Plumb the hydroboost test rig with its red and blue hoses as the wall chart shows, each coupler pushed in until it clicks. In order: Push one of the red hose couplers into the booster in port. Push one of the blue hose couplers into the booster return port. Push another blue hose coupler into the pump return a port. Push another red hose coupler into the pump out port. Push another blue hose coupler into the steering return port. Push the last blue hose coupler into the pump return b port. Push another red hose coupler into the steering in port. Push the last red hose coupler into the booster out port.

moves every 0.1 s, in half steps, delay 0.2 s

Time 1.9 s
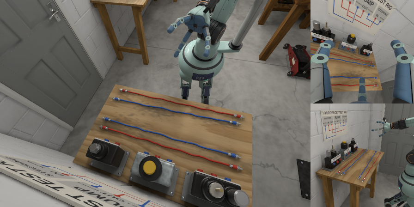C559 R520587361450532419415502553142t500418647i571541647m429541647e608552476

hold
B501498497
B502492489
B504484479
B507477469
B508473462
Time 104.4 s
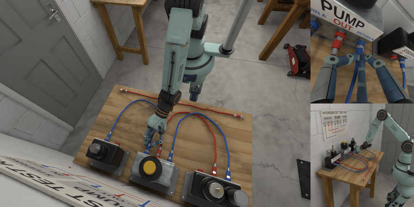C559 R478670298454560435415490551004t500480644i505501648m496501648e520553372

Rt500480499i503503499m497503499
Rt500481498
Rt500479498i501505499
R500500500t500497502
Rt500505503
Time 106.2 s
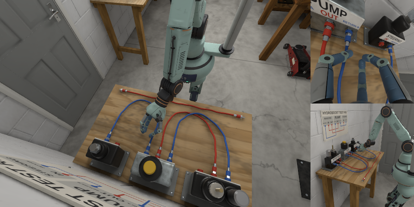C559 R475663313445561443423490563018t500466646i507504647m492504647e522545381

R481498566502538497500
R480500567502538497500
R478500566502540497500
R477500565502538497500
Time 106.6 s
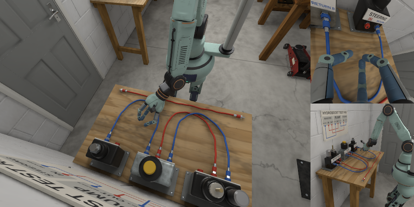C559 R471661328434563460443491581018t500466646i507504647m492504647e525541384

R477502565502538497500
R477502565502538497500
R477504565504538498500
R475506564504538498500
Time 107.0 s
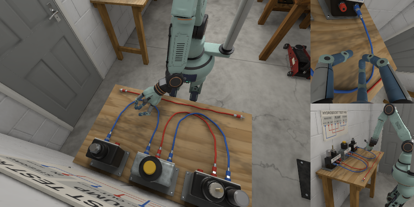C559 R466661343427566481468492594018t500466646i507504647m492504647e524540386

R475508561502538497500
R474510563501538498500
R475512564501536498500
R474514563502536497500
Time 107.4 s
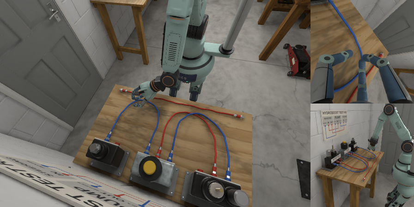C559 R460663358426567504496490599018t500466646i507504647m492504647e522540387

R473516560502536497500
R473520560502536497500
R470526560502532497500
R473530557501522498500
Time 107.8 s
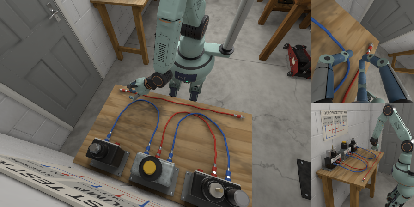C559 R454666373432569524523489597018t500466646i507504647m492504647e516543386

R477530548500512500500
R482524534
R493514517
R499506504
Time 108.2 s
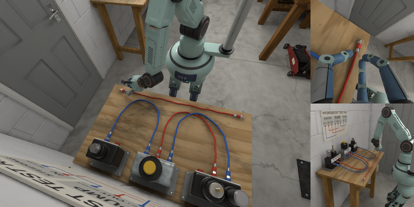C559 R449672385438570536540488591018t500466646i507504647m492504647e508547385

R500500500
hold
hold
hold
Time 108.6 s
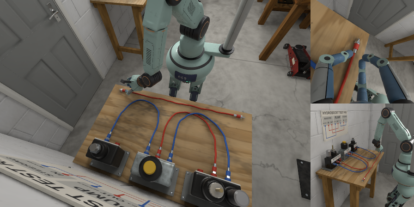C559 R447674387438569536540488591018t500466646i507504647m492504647e506548385

R488506503
R478514506
R474524508501500498500
R478530506
R485530504
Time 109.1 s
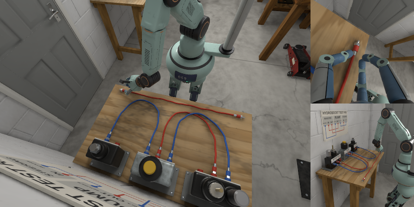C559 R445675388438569536540488591018t500466646i507504647m492504647e504549385

R494526501
R498520499
R500516500
R500510500
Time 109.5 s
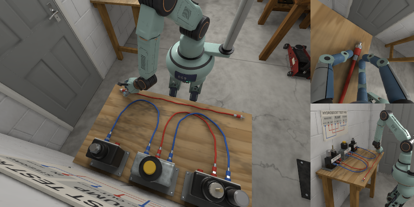C559 R442682389439570537540487591018t500466646i507504647m492504647e499555382

hold
Rt500500501m500500499
Rm499499499
Rt500504501i496498500m503498500
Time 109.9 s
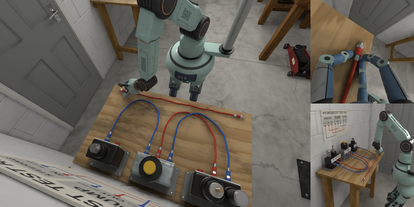C559 R441683389438569536540488591017t500467646i508504647m494504647e498556382

R500506503t500504500
R500504503t500505500
Rt500506500
Rt500505500
Rt500505500i496499498
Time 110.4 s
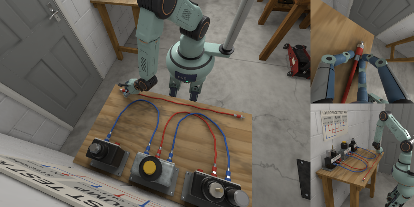C559 R441683389438570536540488591013t500470647i507503648m494503647e498556382

Rt500506500
Rt500503500
Rt500505498i488495494m509495495
Rt500506498i487494494m510495495
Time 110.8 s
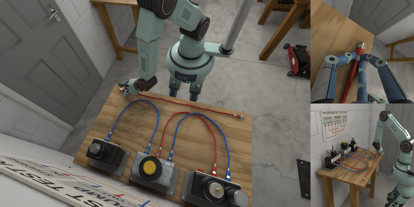C559 R441683389438570536540488591010t500475647i507503648m495503647e498556382

hold
Rt500506498i487494493m510495494
Ri486493492m511495493
Rt500507497i485493491m513494493
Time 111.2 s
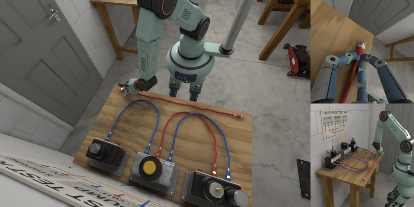C559 R442683389438570537540487591008t500476647i506502649m495501647e498556382

Rt500508497i484492490m514494492
Rt500509496i483492489m515493491
Rt500510496i482491488m515493490
Rt500511496i481491488m516492489
Ri480490487m517492488
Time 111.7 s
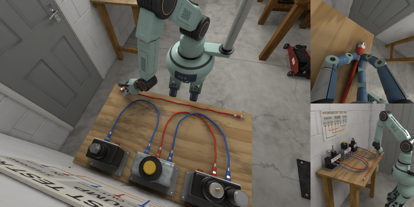C559 R442683389438570537540487591007t500477646i506502648m495501647e498556382

Rt500512495i479490486m518491487
Rt500513495i478489485m519491487
Rt500514494i477489484m520490486
Ri476488483m521490485
Rt500515493i475488482m522489484
Rt500516493i474487481m523489483
Rt500517492i473486479m524488481
Rt500518492m525488481
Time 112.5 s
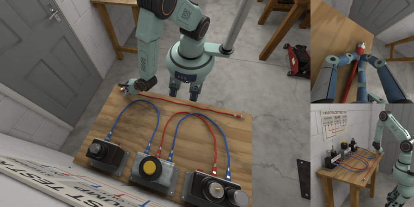C559 R442683389438570537540487591006t500478646i506502648m496500647e498556382

Rt500519491i472485477m526487479
R500500500i471485476m527487478
R500484497t500520490i470484475m528486477
R499466492500496500500t500521490m529486476
R499456482499486502500t500521489i469484473m529485475
R499454472499474502500t500522489i468483472m530485474
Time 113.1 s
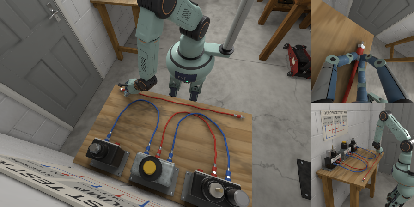C559 R441682389438570537540487591005t500478646i505501648m496501647e499555382

R498460469500466503500t500523488i467483471m531484472
R498470469500462503500i466482470
R498474469499462502500t500524487i466482468m532483470
R497474468499462502500i465482467m533483469
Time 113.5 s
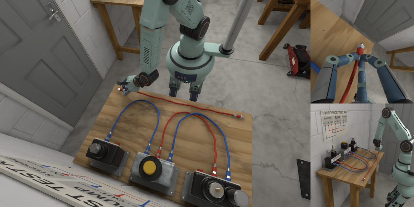C559 R441672383432569525523488596005t500478646i505501648m496501647e505547387

R498476466499462502500t500525487i465481467
R499478464499462502500
R497480463499460502500
R497482463499460502500
